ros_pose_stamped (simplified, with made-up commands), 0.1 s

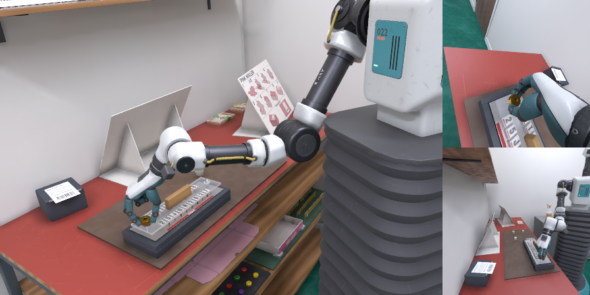R 593 -236 89, 0 1 -100, 97 -26 -1, 21, tips 16 30 124, 23 66 125, 6 67 125, -10 42 56, -22 42 51. Base. Camera 641 618 637, -28 -87 -40, -94 33 -7
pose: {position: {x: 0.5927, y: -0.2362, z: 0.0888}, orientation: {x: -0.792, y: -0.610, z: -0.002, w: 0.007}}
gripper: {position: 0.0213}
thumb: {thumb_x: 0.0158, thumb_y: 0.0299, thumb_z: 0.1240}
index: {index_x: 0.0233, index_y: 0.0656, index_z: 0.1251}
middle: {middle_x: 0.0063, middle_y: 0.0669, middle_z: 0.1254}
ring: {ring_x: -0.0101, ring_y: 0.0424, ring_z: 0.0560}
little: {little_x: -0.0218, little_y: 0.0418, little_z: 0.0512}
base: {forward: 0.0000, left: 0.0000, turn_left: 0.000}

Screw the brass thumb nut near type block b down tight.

pose: {position: {x: 0.5931, y: -0.2371, z: 0.0890}, orientation: {x: -0.907, y: -0.420, z: 0.002, w: 0.003}}
gripper: {position: 0.0064}
thumb: {thumb_x: 0.0171, thumb_y: 0.0407, thumb_z: 0.1209}
index: {index_x: 0.0226, index_y: 0.0610, index_z: 0.1239}
middle: {middle_x: 0.0060, middle_y: 0.0586, middle_z: 0.1225}
ring: {ring_x: -0.0107, ring_y: 0.0427, ring_z: 0.0555}
little: {little_x: -0.0211, little_y: 0.0410, little_z: 0.0518}
base: {forward: -0.0001, left: 0.0000, turn_left: 0.000}
